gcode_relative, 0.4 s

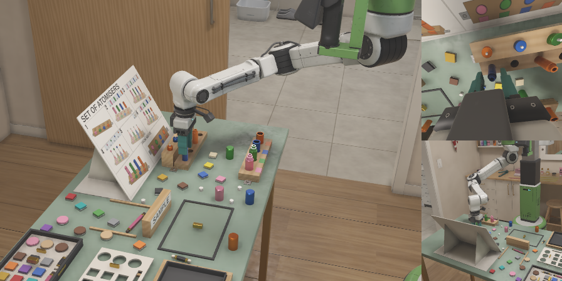R 884 14 870, 0 0 -100, 6 -100 0, 38. Base. Camera 307 1515 1804, 27 -83 -49, -95 -32 2

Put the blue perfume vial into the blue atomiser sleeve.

G91 G1 X0.2 Y-0.9 Z0.6 A0.0 B0.0 C0.0 S0.4
